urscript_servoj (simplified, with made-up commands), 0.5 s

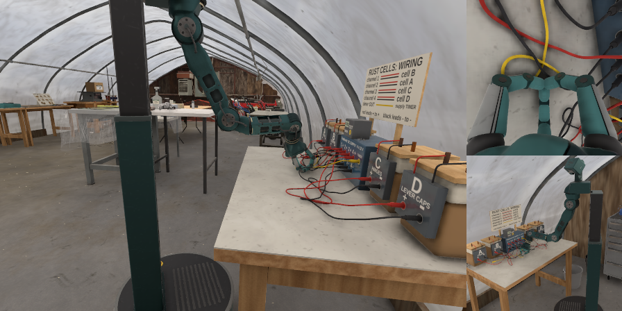R joints 14 19 75 31 -82 60, 582 -85 4, 46 -23 -85, 4 -96 28, 0, tips 0 -8 136, 6 4 137, -7 4 136. Torso joints 710. Base. Camera -56 -926 327, 31 92 -25, 95 -32 2
servoj([0.2430, 0.3383, 1.3160, 0.5344, -1.4237, 1.0413])
rq_move(255)
set_thumb([0.000, -0.008, 0.136])
set_index([0.006, 0.004, 0.137])
set_middle([-0.007, 0.004, 0.136])
set_torso([0.710])
set_base([0.000, 0.000, 0.0000])

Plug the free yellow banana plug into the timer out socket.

servoj([0.2670, 0.1788, 1.5459, 0.5416, -1.5179, 1.0406])
rq_move(254)
set_thumb([0.000, 0.001, 0.130])
set_index([-0.007, -0.004, 0.127])
set_middle([0.003, -0.002, 0.128])
set_base([0.000, 0.000, 0.0003])
